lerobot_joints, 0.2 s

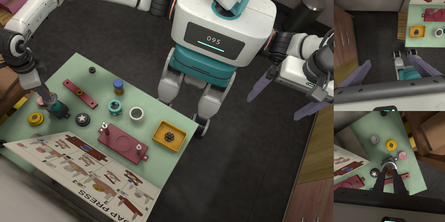R joints 121 59 -117 69 -76 95 51, 505 -476 1007, 0 0 -100, -69 -72 0, 22. L joints 157 41 -117 94 -41 107 -131, 350 225 1220, 0 0 -100, 0 -100 0, 128. Torso joints 327. Camera 745 -13 1758, -43 -5 -90, -36 92 12
{"right_j1.pos": 120.5, "right_j2.pos": 58.6, "right_j3.pos": -116.7, "right_j4.pos": 69.3, "right_j5.pos": -75.6, "right_j6.pos": 95.3, "right_j7.pos": 51.4, "right_grip.pos": 17, "left_j1.pos": 156.7, "left_j2.pos": 40.7, "left_j3.pos": -117.1, "left_j4.pos": 94.3, "left_j5.pos": -40.9, "left_j6.pos": 107.4, "left_j7.pos": -130.8, "left_grip.pos": 100, "t1.pos": 326.9}

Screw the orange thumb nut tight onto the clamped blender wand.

{"right_j1.pos": 120.6, "right_j2.pos": 58.8, "right_j3.pos": -116.7, "right_j4.pos": 69.6, "right_j5.pos": -75.7, "right_j6.pos": 95.4, "right_j7.pos": 50.2, "right_grip.pos": 26, "left_j1.pos": 156.7, "left_j2.pos": 40.7, "left_j3.pos": -117.1, "left_j4.pos": 94.3, "left_j5.pos": -40.9, "left_j6.pos": 107.4, "left_j7.pos": -130.8, "left_grip.pos": 100, "t1.pos": 326.8}
